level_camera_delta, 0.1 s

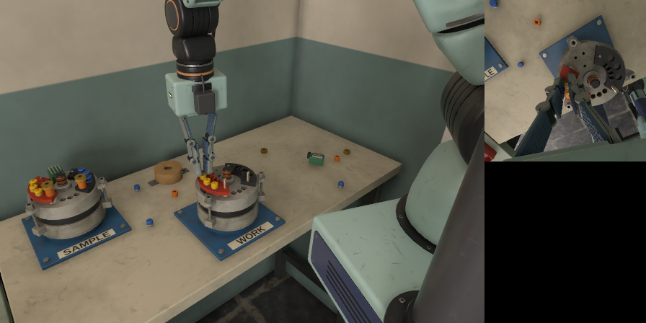R -81 368 597, 0 100 0, 91 0 42, 11. Base. Camera 513, 0 52 86, 100 0 0

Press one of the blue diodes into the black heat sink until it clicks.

R496486500500500500497 B500500500
